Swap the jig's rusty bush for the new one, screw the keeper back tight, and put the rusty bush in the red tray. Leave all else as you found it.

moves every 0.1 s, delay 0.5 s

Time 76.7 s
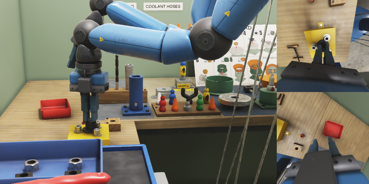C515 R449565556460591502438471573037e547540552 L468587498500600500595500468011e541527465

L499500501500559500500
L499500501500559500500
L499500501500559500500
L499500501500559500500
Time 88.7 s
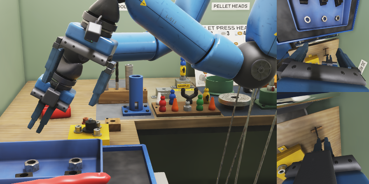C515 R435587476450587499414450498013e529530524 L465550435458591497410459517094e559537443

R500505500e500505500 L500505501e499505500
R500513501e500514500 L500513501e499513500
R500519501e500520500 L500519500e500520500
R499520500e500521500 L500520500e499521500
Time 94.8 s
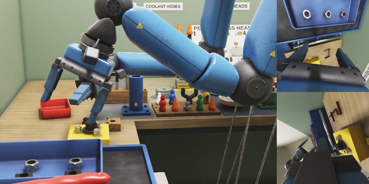C515 R456575503465530411516595526000e556551551 L463562439458591497410459516094e558547444

R507478503486487493500 L467519545503495503473
R504485502490491495500 L468520543503496503500
R502492501495496498500 L473525535503497503500
L481531526502497502500
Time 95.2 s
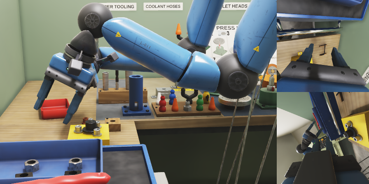C515 R461563503498514401526596513022e541548553 L450570457455589497411455508054e551544449

L490534514
L497533505501499501500
L500528500501500501500
L500521499
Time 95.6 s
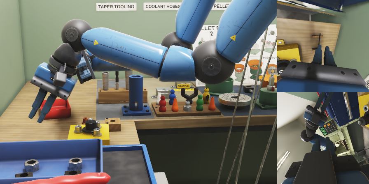C515 R464553505519491402535593499022e531545554 L435579476452588497412452500012e540538458

L500511499
hold
L500500500
hold
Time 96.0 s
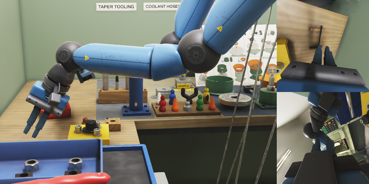C515 R464553505520490402536593498022e531545554 L430594484451587497413451496012e535534462

hold
L498505499
L496510499
L495511499
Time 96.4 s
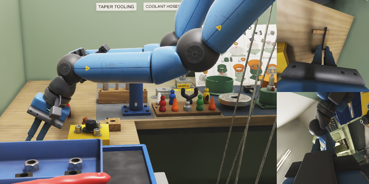C515 R464553505520490402536593498022e531545554 L430599484450587498413450497012e534533462

L494510499
L494509500
L496507500
L498504500
hold
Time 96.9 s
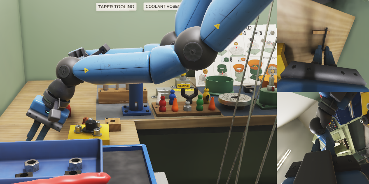C515 R464553505520490402536593498022e531545554 L429602484450587498413450497012e532532462

hold
L501499500500500500487
hold
hold
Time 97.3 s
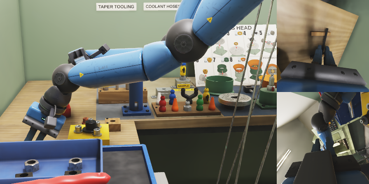C515 R464553505520490402536593498022e531545554 L426606483450587498413450497012e528528463

L500500500
hold
hold
L500490500
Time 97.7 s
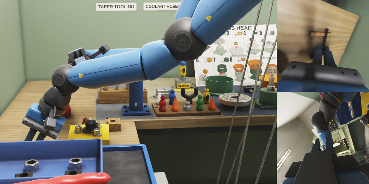C515 R464553505520490402536593498022e531545554 L426606483450587498413450497012e527527463

L500478500
L500465500
L501456500501501500500
L506450501503504500500
L512452502506508499500
